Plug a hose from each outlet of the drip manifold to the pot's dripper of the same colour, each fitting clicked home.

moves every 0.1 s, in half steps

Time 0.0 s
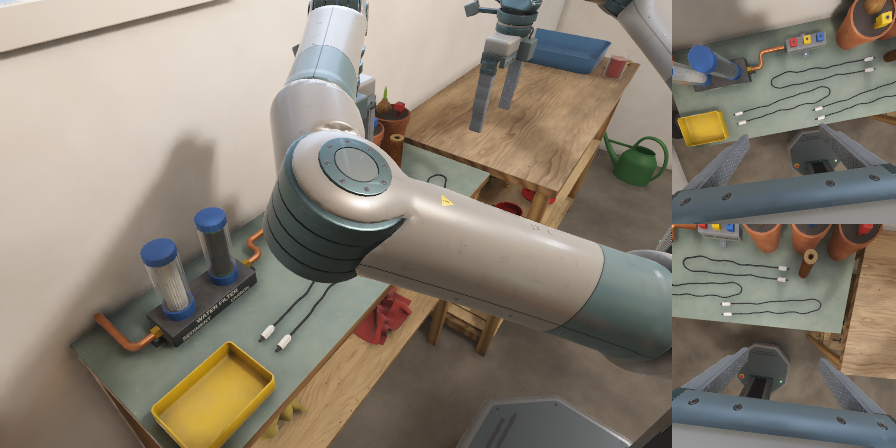C541 R584606461500600500566500575128e657551503 L502609405500600500566500575128e500556321

R502498499 L502498499
B504502501
B513506503
B526512506
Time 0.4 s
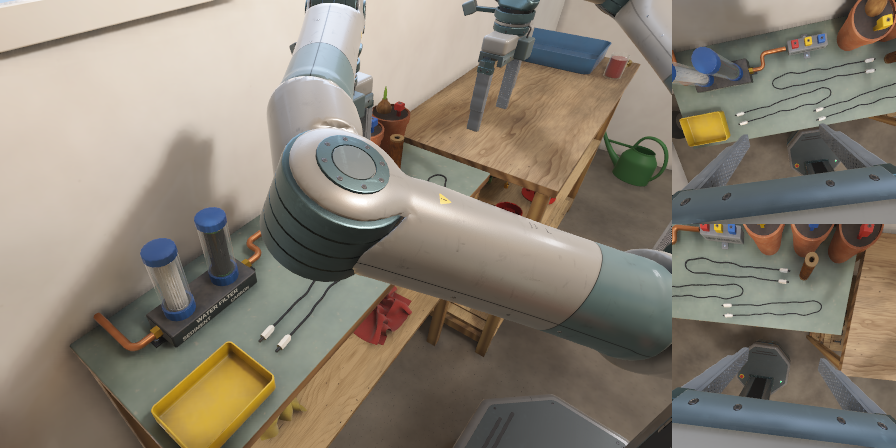C541 R581605461500600500566500575128e654551503 L499608405500600500566500576128e498556321

B538517509
B545521511
B547522511
B543520510
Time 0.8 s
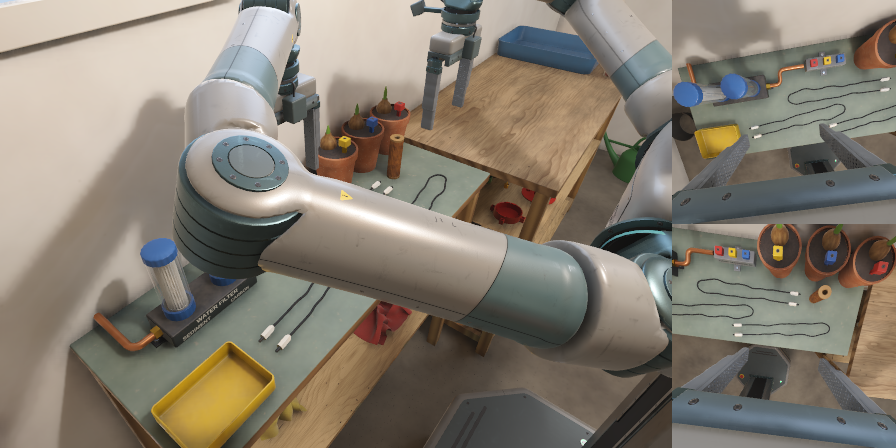C541 R559607465501600499564500577128e632551509 L479610407500600500563500577128e481556322

B535516508
B523511506
hold
hold
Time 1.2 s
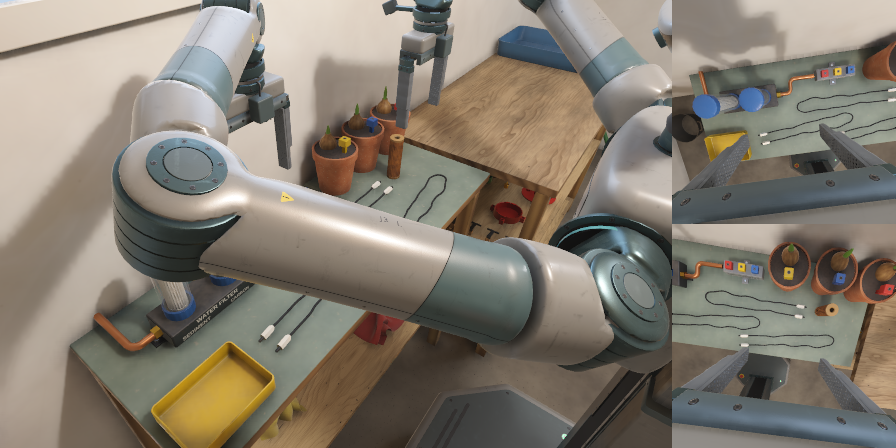C541 R546606466501600500562500578128e618550511 L467609406501600500562500578128e471555322

hold
hold
hold
hold
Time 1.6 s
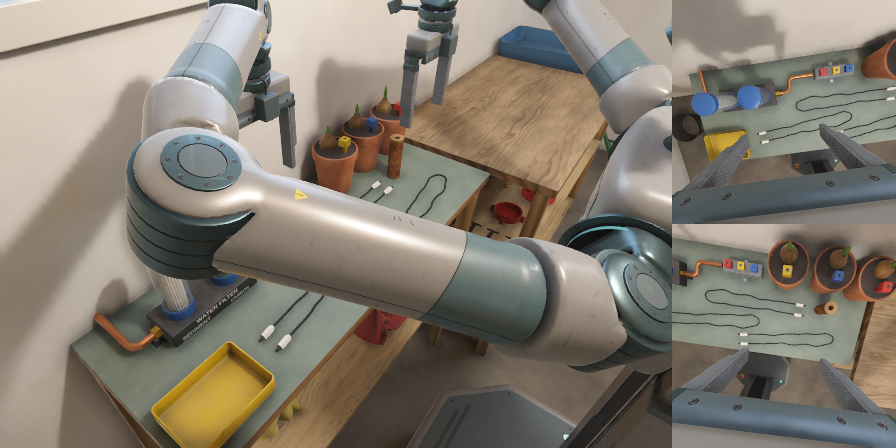C541 R548606466500600500562500578128e618551511 L468609406500600500562500578128e471556322

hold
hold
hold
hold
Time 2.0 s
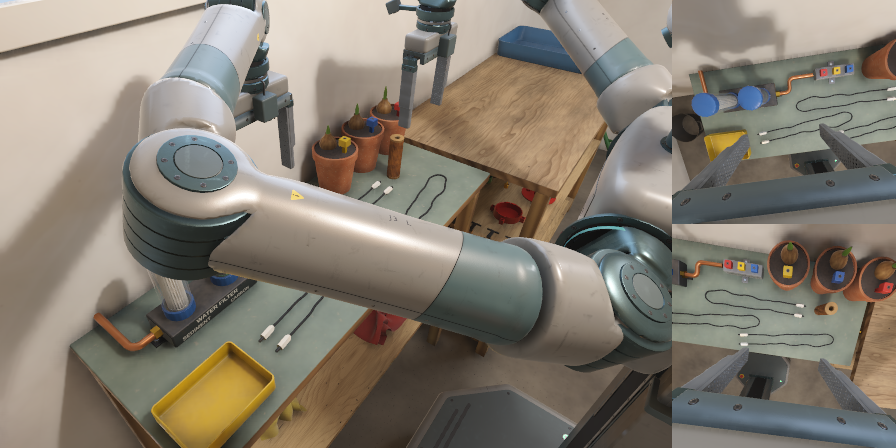C541 R548606466500600500562500578128e618551511 L468609406500600500562500578128e471556322

hold
hold
R537498513500500500489 L522508506502492495494
R575498527500500500475 L544516517505482488485
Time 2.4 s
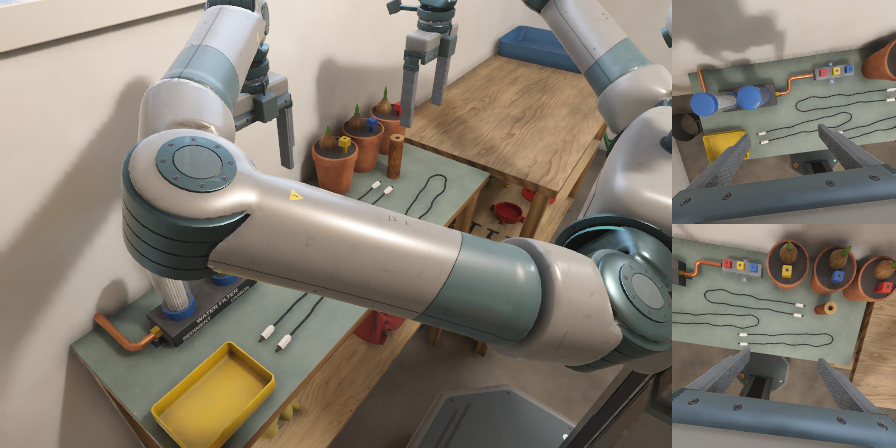C541 R549606467500600500562500578107e619551512 L469609406501600500561499579113e471556322

R612498542 L569528528506470483500
R630498550500500500487e628526531 L585534537508464477491
R636498554e639528527 L592540540509460474500
R638498553500500500487 L593542542509458472492
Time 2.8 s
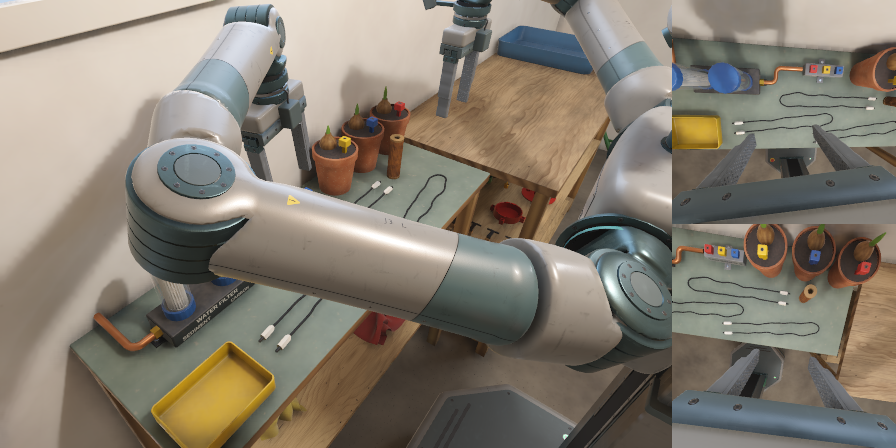C541 R569606475499600500562501578077e638554516 L482615412512599506544489589096e470559324

R638498553 L588542542509458472500
R638498553502500499487 L587540545509456472492e493526511
R638500553 L586540546509458472500e493526511
R638500553501500497487 L583540549509456472493e493526511
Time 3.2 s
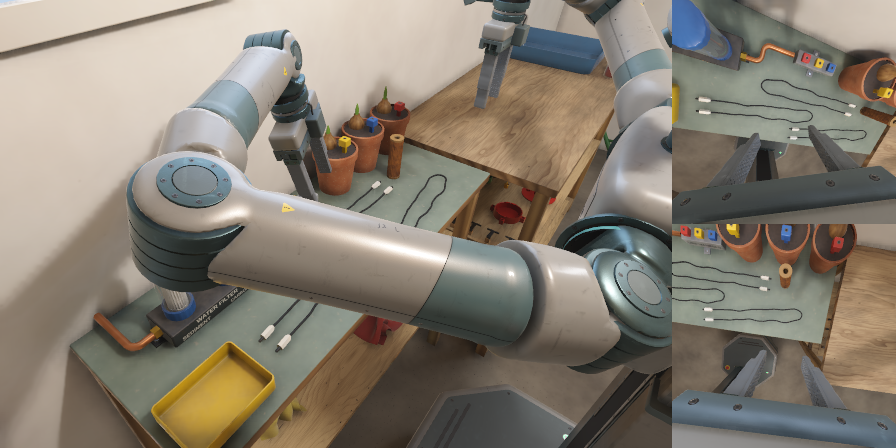C541 R590606483499600500562500578051e661562518 L495622419525596515519480596081e469563325

R638498553 L581540550510458473500
R637498551499500498489 L578540552510458473493
R631498548 L575540554510458473500
R617498544 L571538556509458472493
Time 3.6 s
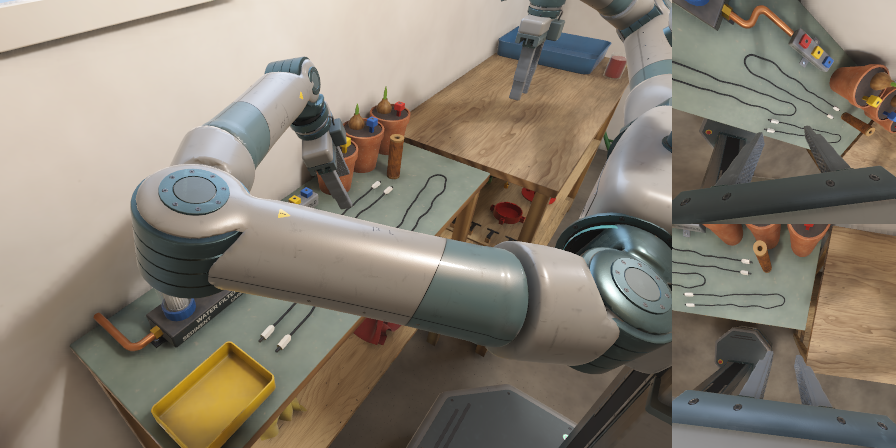C541 R611606492499600499562501578040e684572515 L507629428533591526493475596067e467567327

R581498530 L568538558509458472500e494532522
R546498516 L564538560509458472494e495530524
L561540562510456473500e496528525
L557538564512456473494e497528527
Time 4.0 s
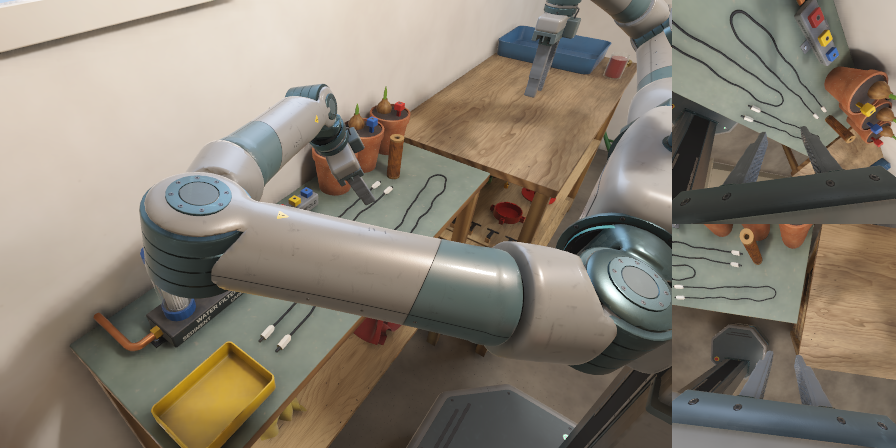C541 R619606495499600499562501578040e693577512 L517635438538584539467473591055e467572330

L554538566512456473500
L551538570512458473495
L546538573510458473500
L542538575510458473496
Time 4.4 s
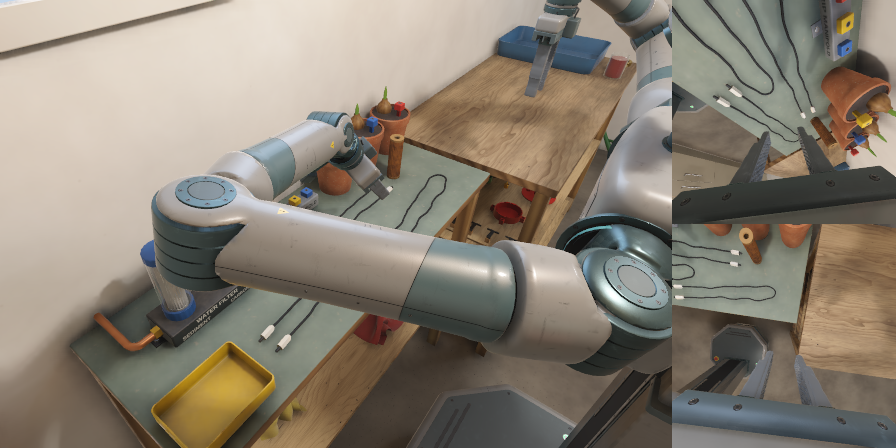C541 R619606495500600500562501578040e693577512 L524641448539577551446475580050e466576336

L535538579510458473500e507520561
L531536583510458473497e508520562
L526538586509458472500
L521538589509456472500
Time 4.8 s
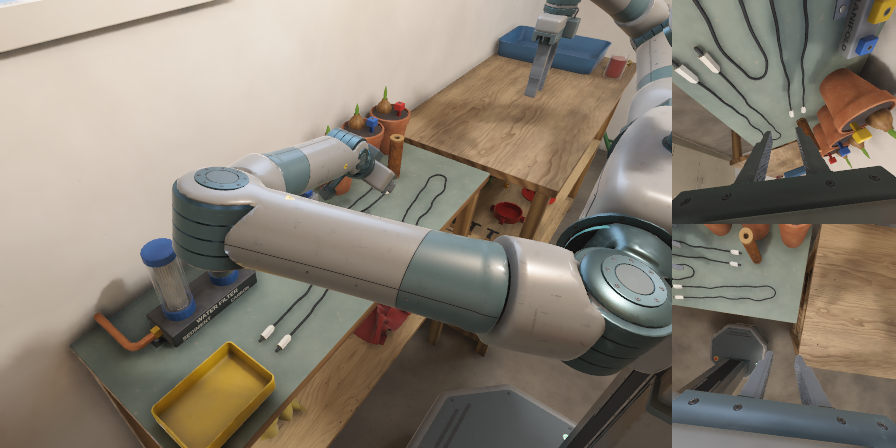C541 R619606495500600500562500578040e693577512 L530648464536567564424482562043e468579346

L515536595509456472500
L508536599510456473497
L497536608512456473500
L489538610511456475500
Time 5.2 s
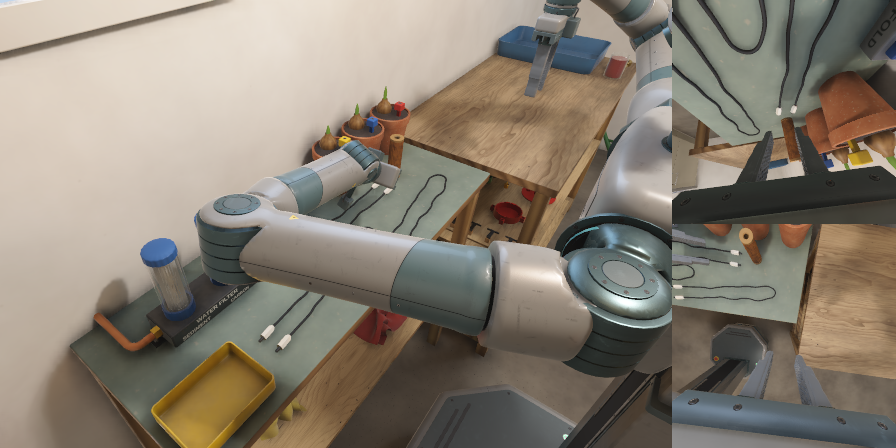C541 R619606495500600500562500578040e693577512 L531654480530559575410492542040e469596355

L484534601509460476500
L483526583508466482500e532602544
L485516555
L490508527504488495500
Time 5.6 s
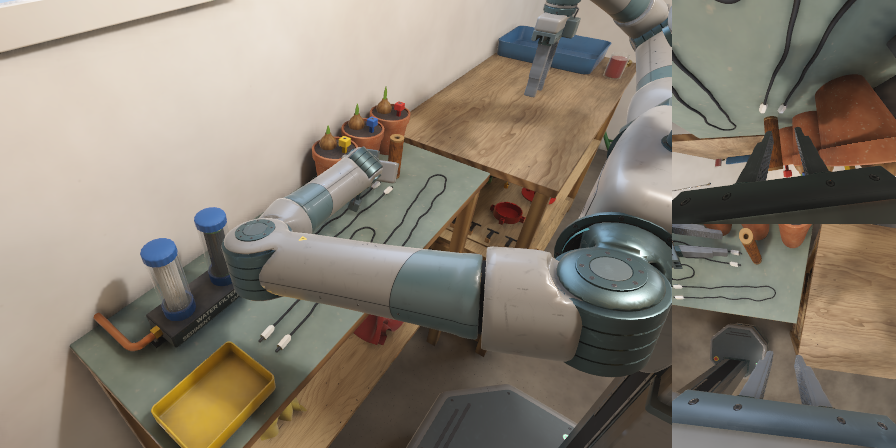C541 R619606495500600500562500578040e693577512 L529658493522554581404500527040e474613363

hold
L497498499502498499500
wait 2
L501498497
hold
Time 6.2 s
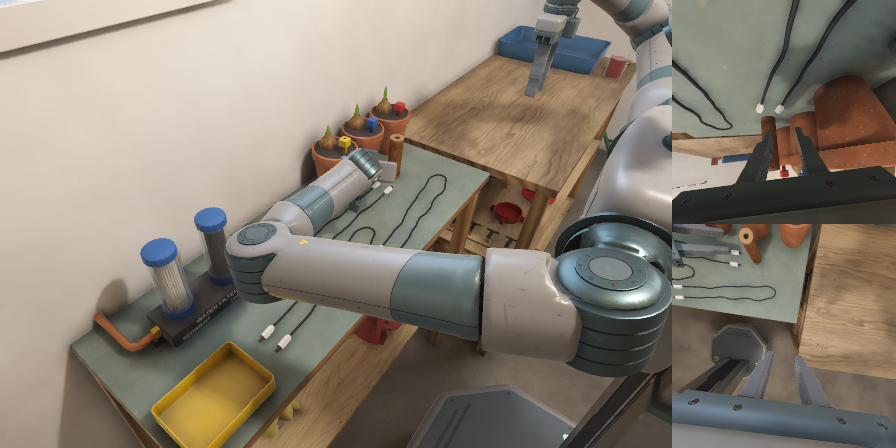C541 R619606495500600500562500578040e693577512 L529659493522553582403500525040e474615363

R502496495 L502496496
hold
hold
R500496496
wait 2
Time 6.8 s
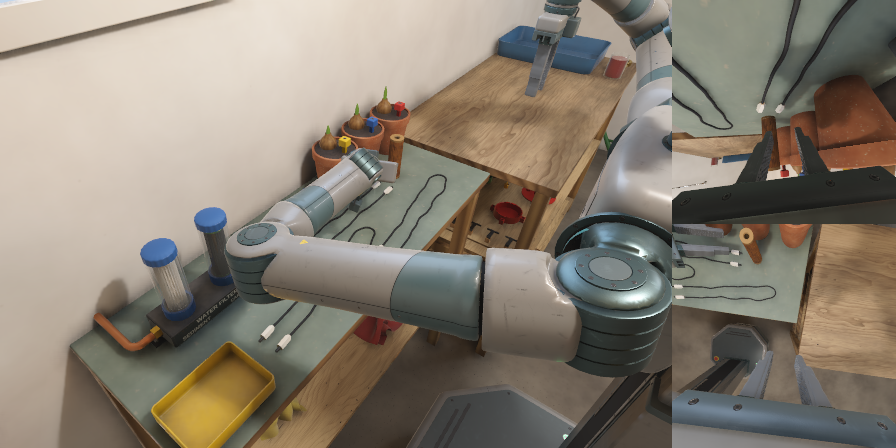C541 R619606495500600500562500578040e693577512 L529658493522553582403500525040e474615363

L502520503500500500494
L502542512500502500492
L504562516
L502566515
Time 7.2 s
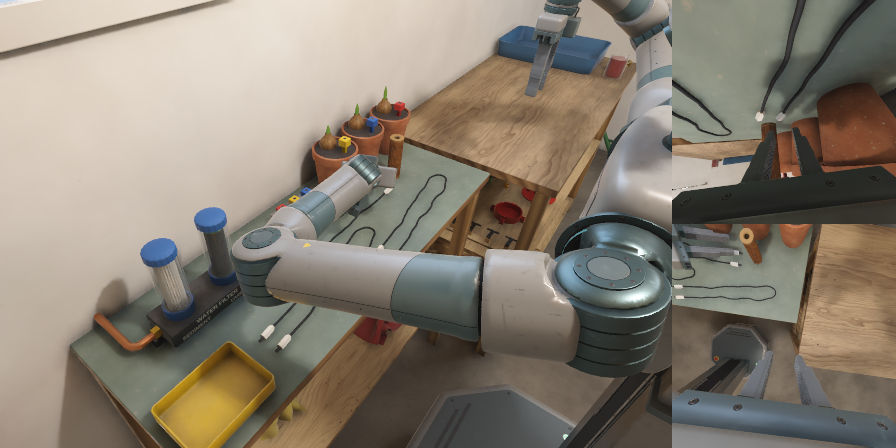C541 R619606495500600500562500578040e693577512 L529665495522553582404500526032e476618365

L502558508e515538510
L501548502e511528507
L502530499
hold
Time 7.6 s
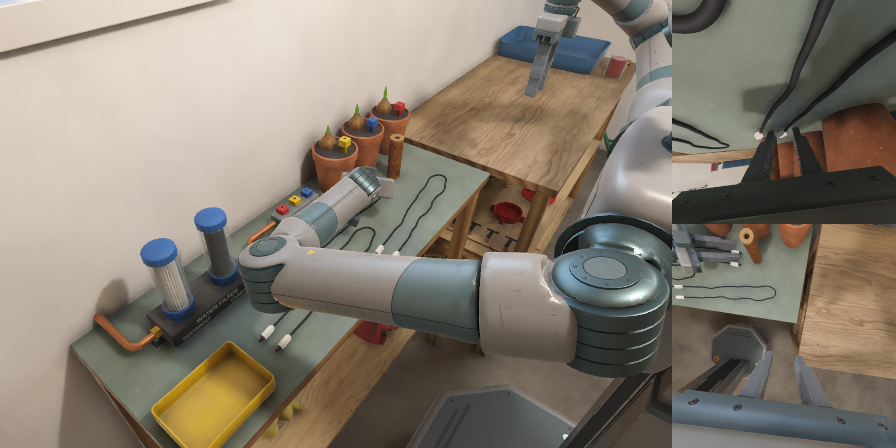C541 R619606495500600500562500578040e693577512 L529672496522553582404500526032e478623365

hold
hold
hold
L501502497500500500468
hold
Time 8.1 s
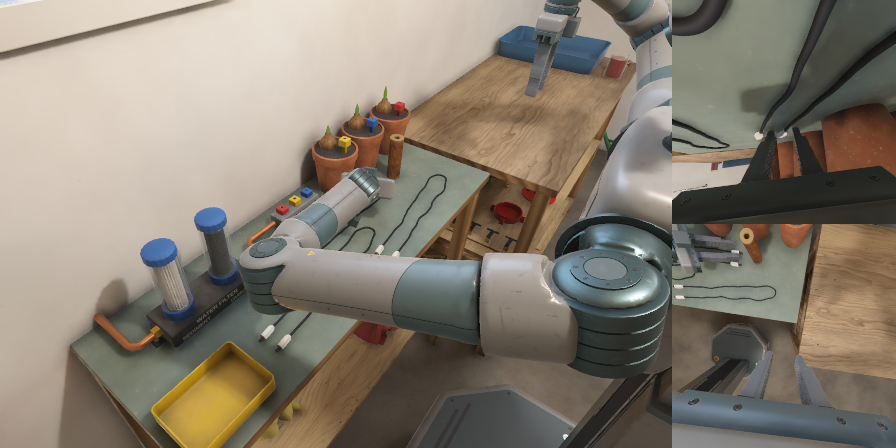C541 R619606495500600500562500578040e693577512 L529672496522553582404500526032e478624365

hold
hold
hold
hold
L498472492498500501500
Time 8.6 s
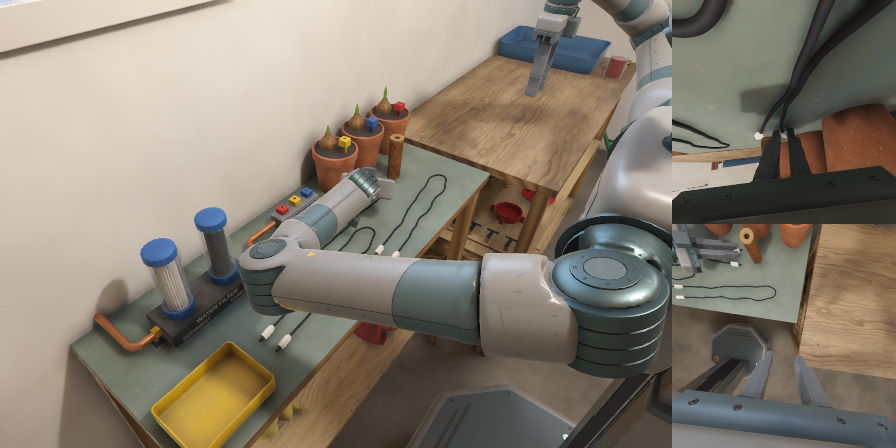C541 R619606495500600500562500578040e693577512 L529672496522552582404500526014e478624365

L497440483497502502500
L506402462497506506500e472414488
L521386440495512515500e468388484
L541390419494520522500e470378480
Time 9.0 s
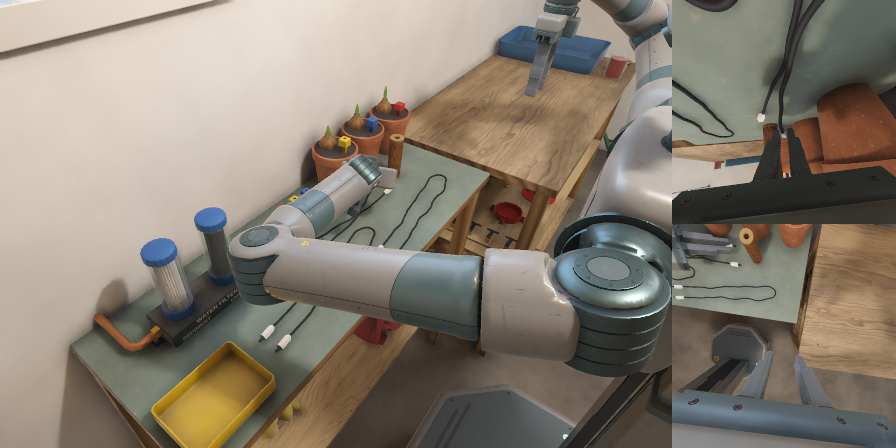C541 R619606495500600500562500578040e693577512 L530661492523554581404497528014e474614363

L553406408491526528500e478372485
L541430415488530532500e485368490
L521452428486532536500e494364494
Re500496500 L499470445485534538500e503366498
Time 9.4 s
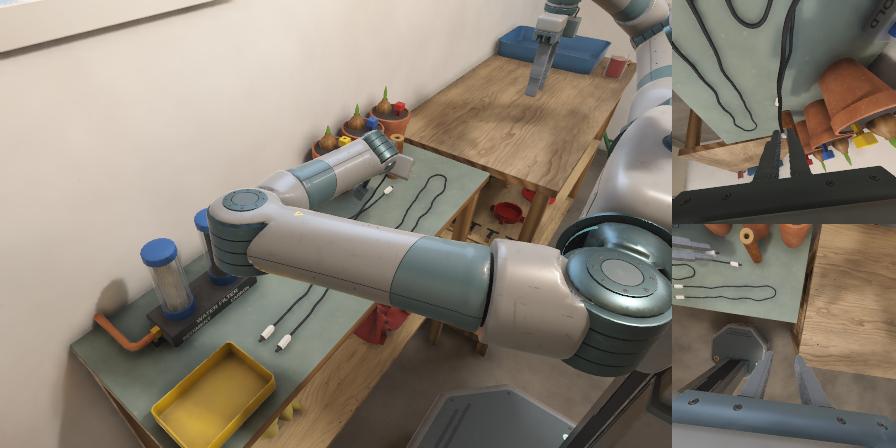C541 R619606495500600500562500578040e693577512 L536649481524561576410486540014e471595361

L483480457485534538500e507374501
L473484465486536540500e513384502
L466490469488534539500e515400503
L461494472488534539500
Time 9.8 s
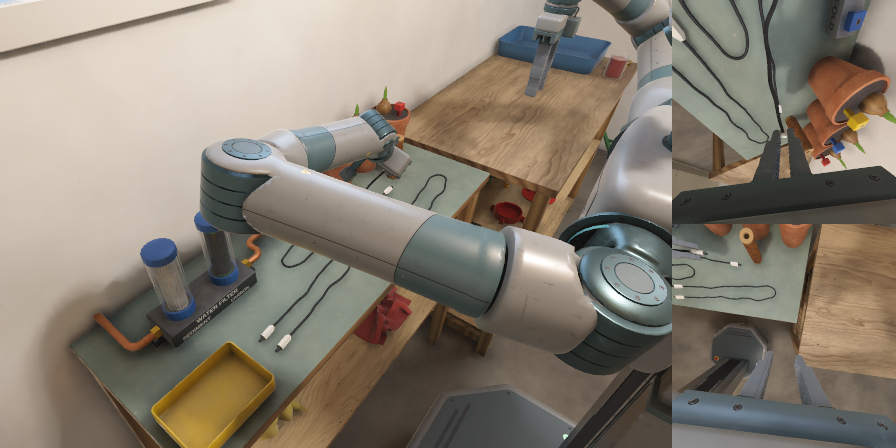C541 R619606495500600500562500578040e693576512 L533646473523572565426470560014e472576360

L457494476488534539500
L453496478486534540500
L451496479486534540500
L450496480486534540500
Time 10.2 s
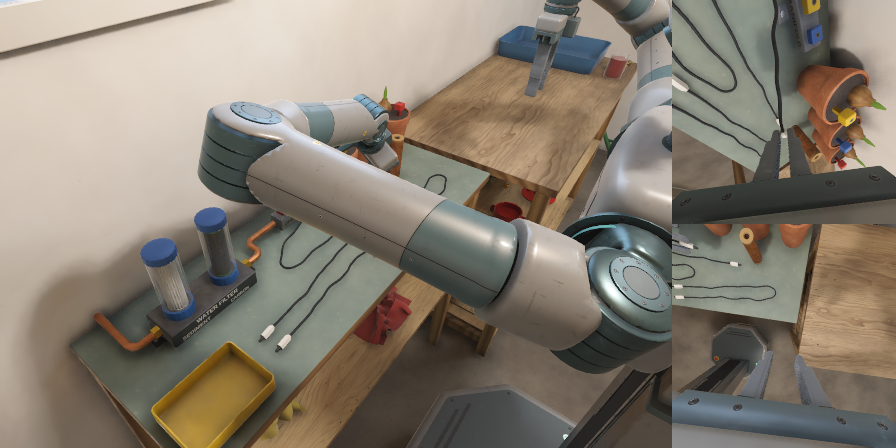C541 R619606495500600500562500578040e693576512 L526645470518581556446461574014e475566361

L450496480487534537500
L448498481487534537500
L446498482488534539500
L444498483488534539500
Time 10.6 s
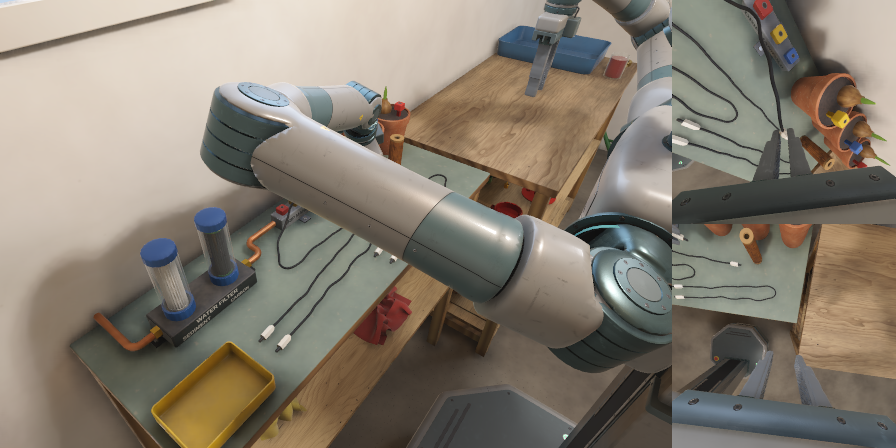C541 R619606495500600500562500578040e693576512 L518645468510588547469458585014e477561362

L443498484488534539500
L443498484488534539500
L444498486486534540500
L442498487486534540500e519474517
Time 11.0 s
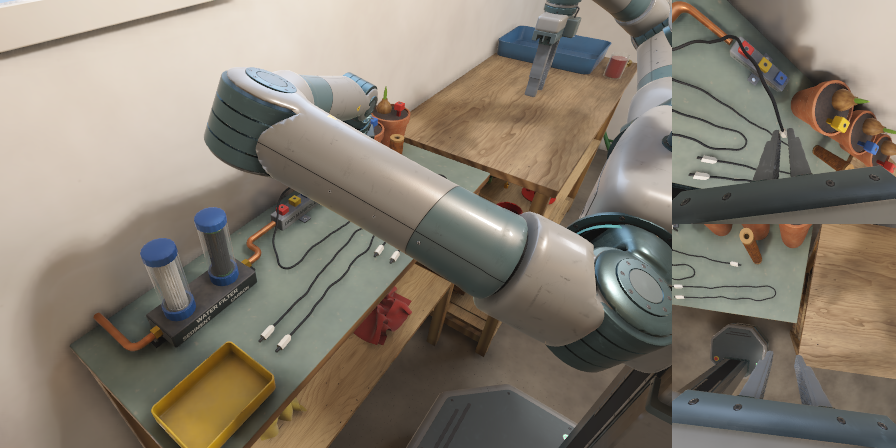C541 R619606495500600500562500578040e693576512 L509645466499591540495460591014e479557363

L440498488486534540500e519474517
L439498489488532539500
L437496490488532539500
L439498489488534539500
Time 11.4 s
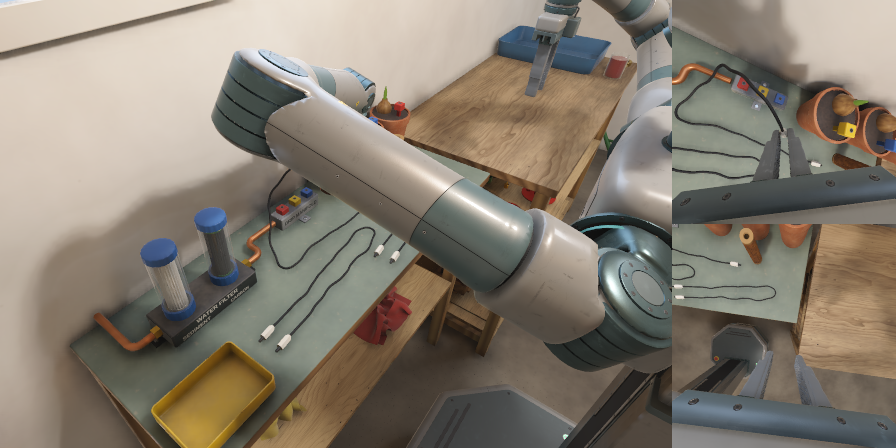C541 R619606495500600500562500578040e693576512 L499645464486593535520468593014e481553365

L439498489488534539500
L438498492488534539500
L438498492488534539500
L438498492488534539500
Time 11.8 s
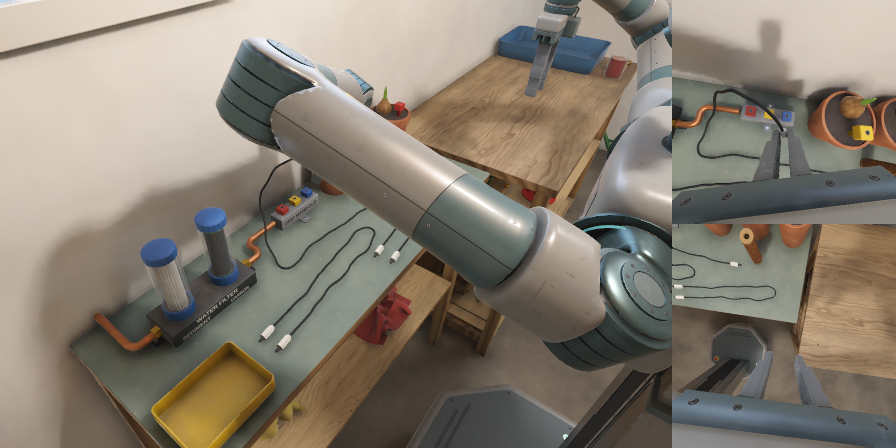C541 R619606495500600500562500578040e693576512 L491645463475591533540479589014e483551366

L439496493488532539500
L446496494490530535500e512486509
L453496494492524530500
L469496494495516519500
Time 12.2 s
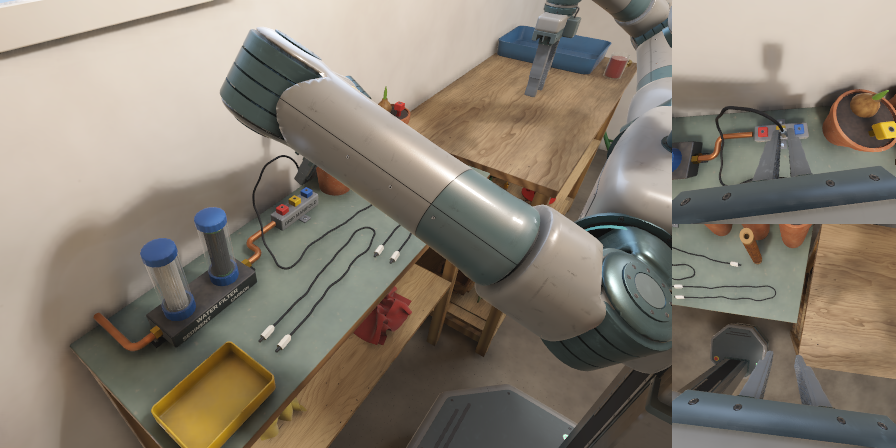C541 R619606495500600500562500578040e693577512 L480645463461586533559496580014e485549367

L484498495497508511500
hold
hold
hold
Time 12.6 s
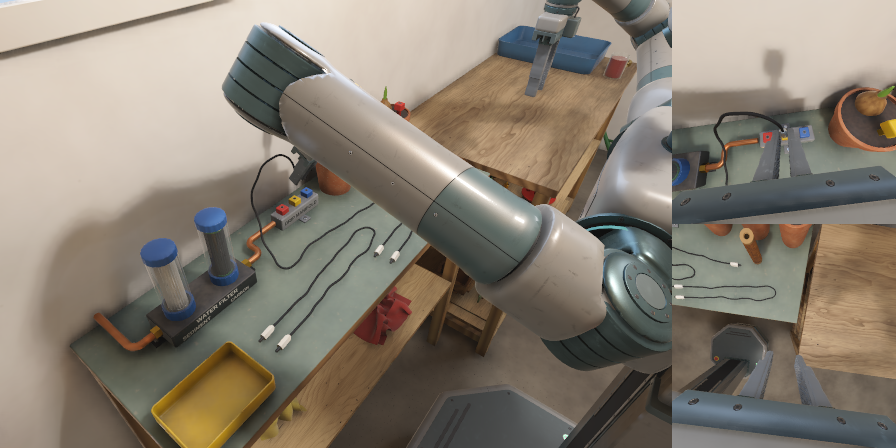C541 R619606495500600500562500578040e693577512 L478645463458585533562500578014e485548368

hold
L497514502497500502500
L492530507493500504500
L489544509
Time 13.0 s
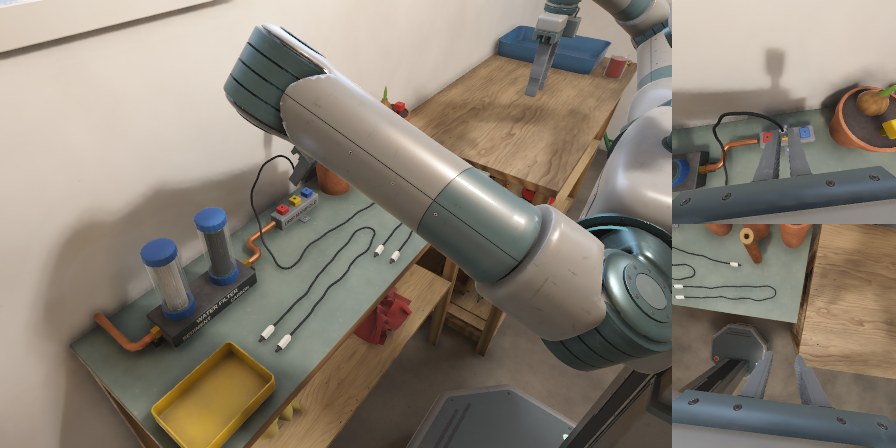C541 R619606494500600500562500578040e693577512 L478647463458585532562502578014e485549369

L491546508496500505500
L495538503
L499530498
L500524496
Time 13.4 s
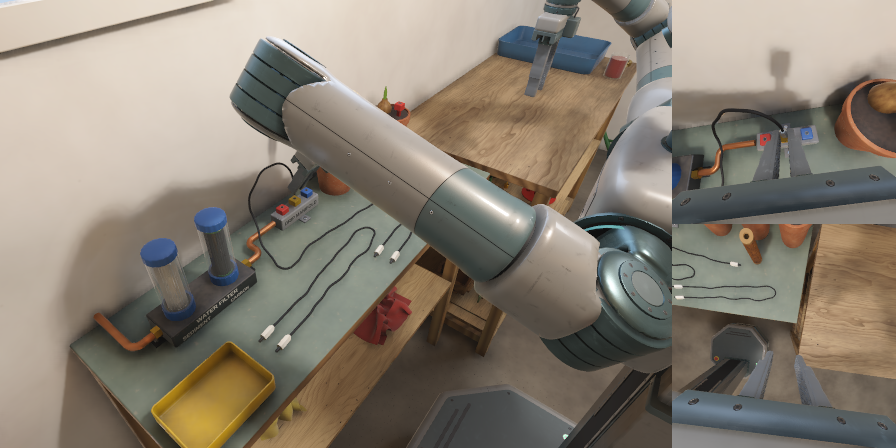C541 R619606495500600500562500578040e693577512 L476654464456585530562505578014e485554373

L500522496
L501522497
L501524497
L501524497
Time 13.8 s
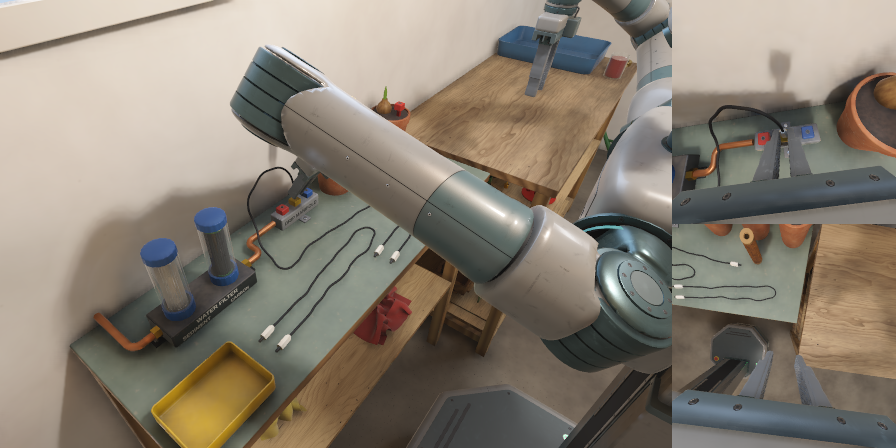C541 R619606495500600500562500578040e693577512 L476657464456584530562504578014e485556374

L502530495
L502536495
L502542495
L502548495
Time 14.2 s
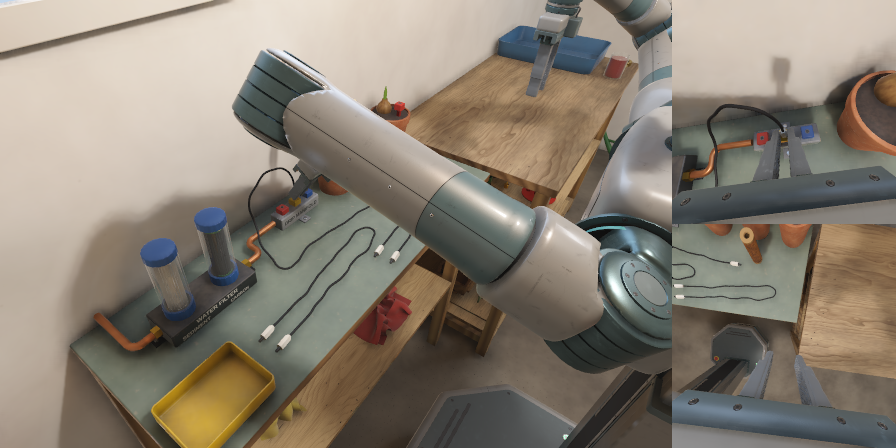C541 R620605494500600500562500578040e693576512 L477658464454583532562504578014e485557374

L502554492e489542509
L501554493
L501550493
L501532493e487532498
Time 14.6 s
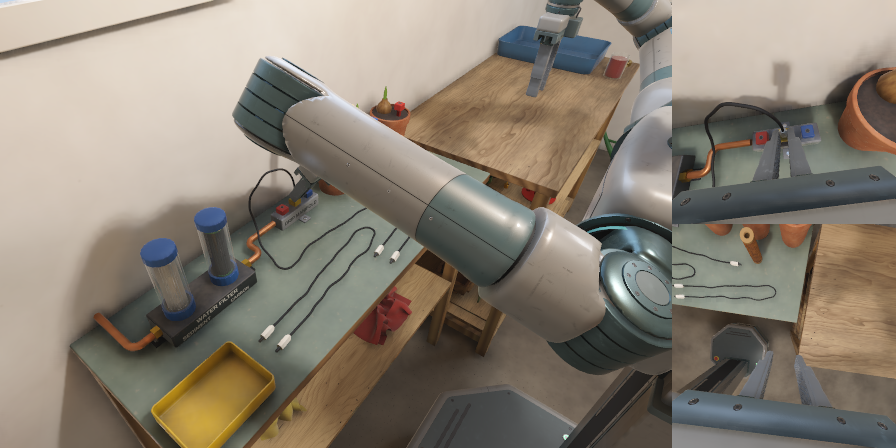C541 R620606494500600500562500578040e693576512 L477660464453582532562504578014e484560375

L502510495e490518494
L500498496
L500490496
L500488496
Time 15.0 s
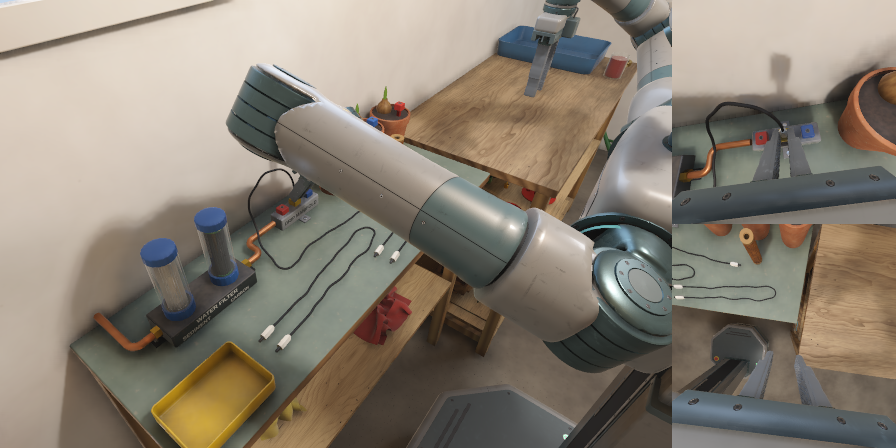C541 R619606495500600499562500578040e693576512 L476659465456584530562504578014e483561373

hold
hold
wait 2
L502496496500500500500
hold
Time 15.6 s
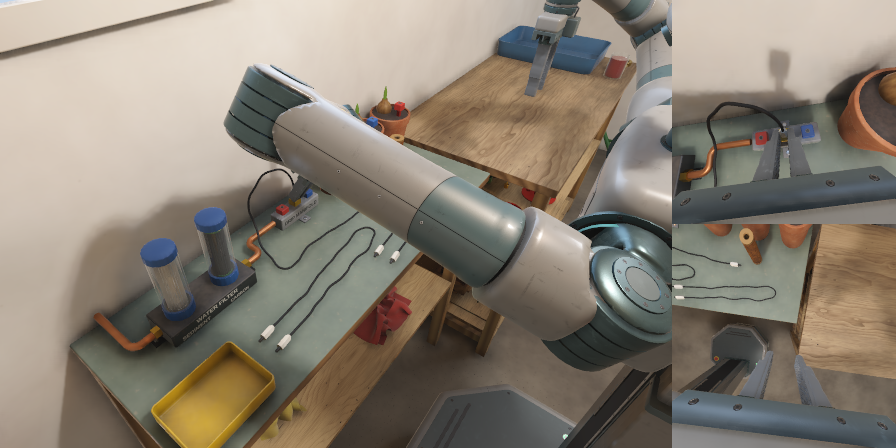C541 R619606495500600500562500578040e693576512 L476659465457585530562504578014e482561373

hold
hold
L501498497
hold
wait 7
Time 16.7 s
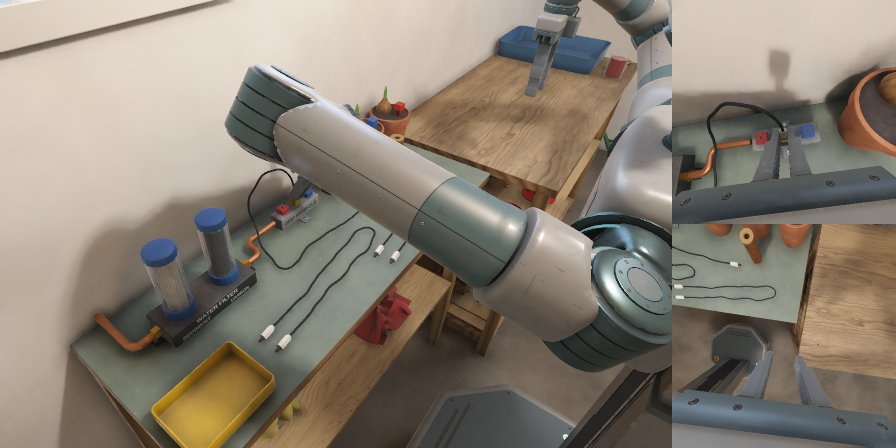C541 R619606495500600500562500578040e693576512 L476659465457585530562504578014e482561373

L501498497500500500515
hold
hold
hold
L507484492
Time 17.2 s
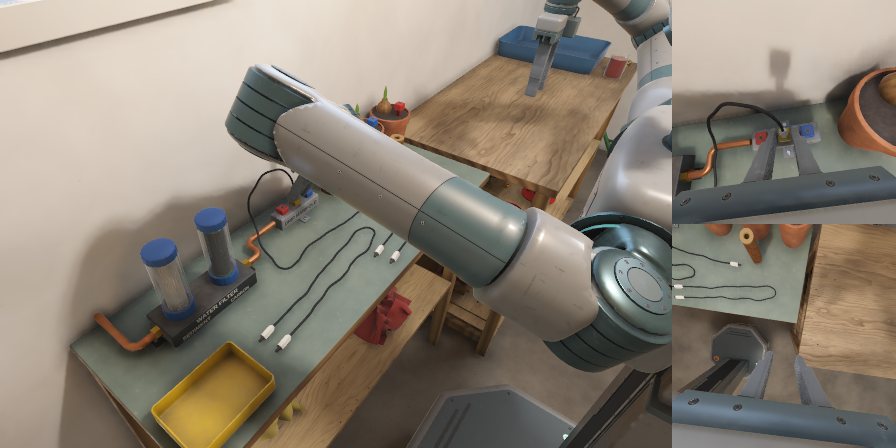C541 R619606495500600500562500578040e693576512 L476659465457585530562504578029e482561373

L520454482501500502500
L542426472502498499503
L571416467502490492500
L592434468504482482500
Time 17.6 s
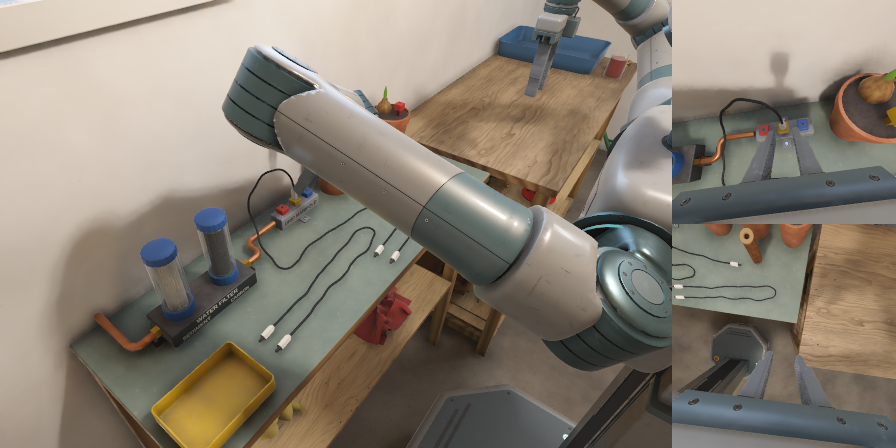C541 R619606495500600500562500578040e693576512 L483649461458586530560502580032e483554370

L601474479506472474500
L600510489506466467504e511506524
L596534499507464464500
L592542503507462464500
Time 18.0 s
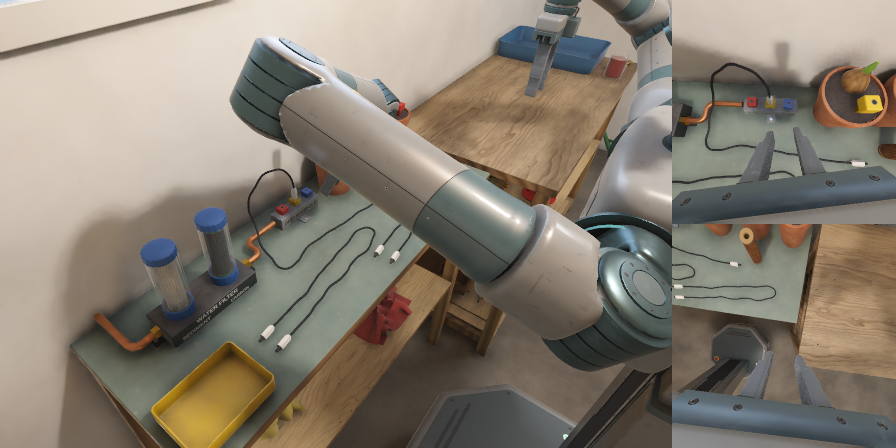C541 R619606495500600500562500578040e693576512 L497649460466590526547492588036e485553372

L586540506509462463500
L578536508509462463500
L570530513509464463500
L561526514508464461503
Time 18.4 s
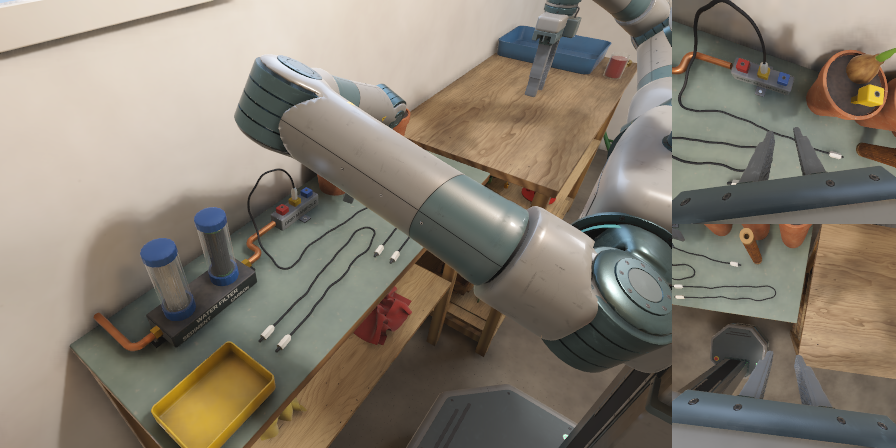C541 R619606495500600500562500578040e693576512 L511656462481595525523480595036e485559376

L554520518509464463500
L549516521509462463500
L547512522509462463500
L541508523509462463500
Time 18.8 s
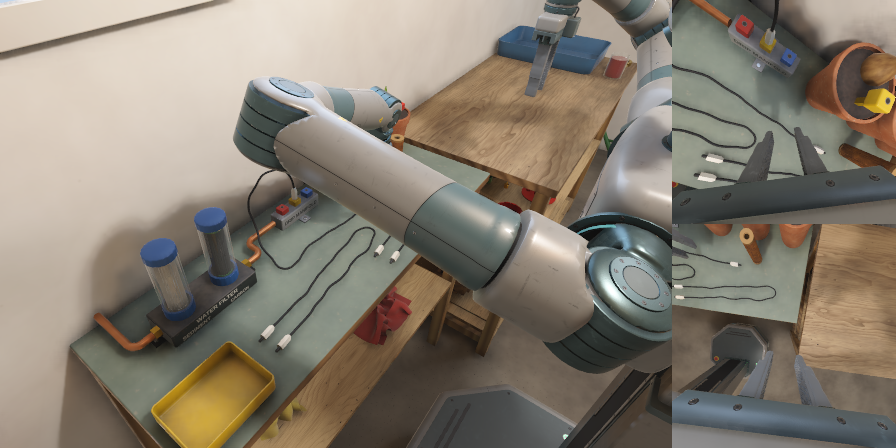C541 R619606495500600500562500578040e693576512 L518659465493596526501474597039e483566377

L539506524509462463500
L534504524509462463500
L535504526509462463500e488538495
L532502528509462463500
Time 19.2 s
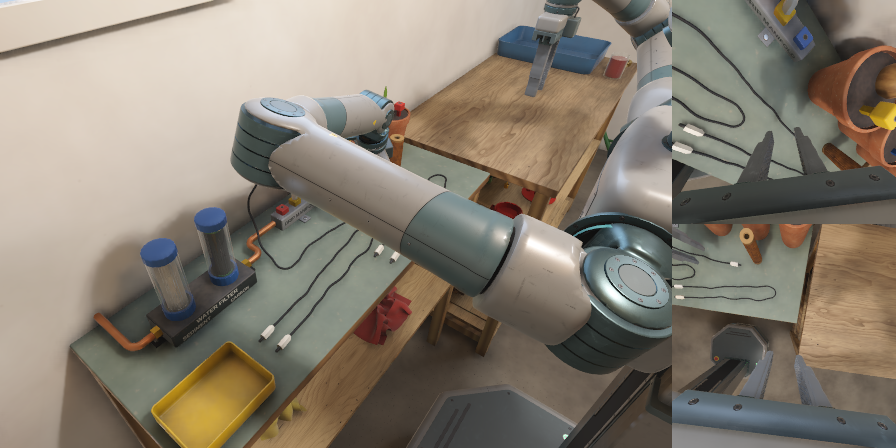C541 R619606495500600500562500578040e693576512 L525660469509595531472472592039e481572376

L532502528509464463500
L530498529509464463500
L527498528509464463500
L526496529509462463500
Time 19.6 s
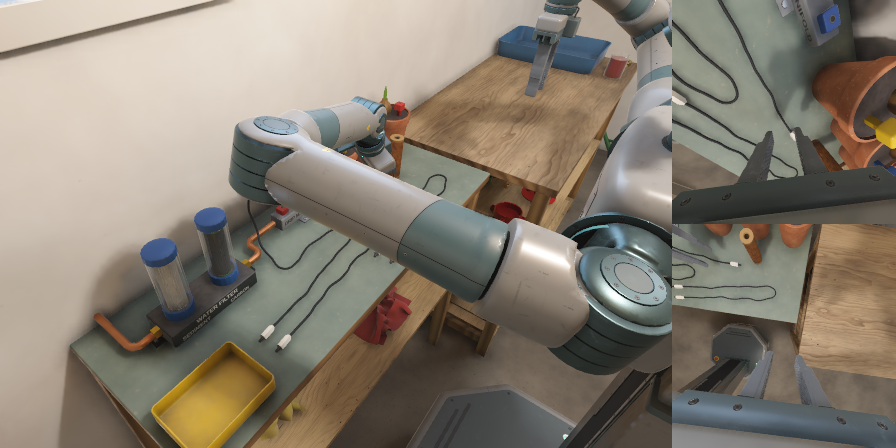C541 R619606495500600500562500578040e693576512 L529660474520590538449476583039e479578375

L524496530509462463500
L522494531510462465500
L522494531510462465500
L520494532509462463500
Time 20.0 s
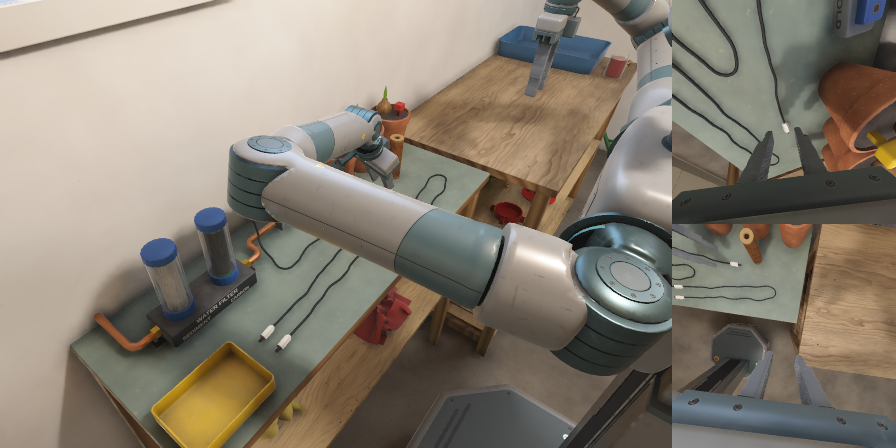C541 R619606495500600500562500578040e693576512 L533660480528583547429485569039e477584373

L520492532509462463500
L517492530508464466500e495536496
L515492526508470470500e497526495
L511494519507476475500
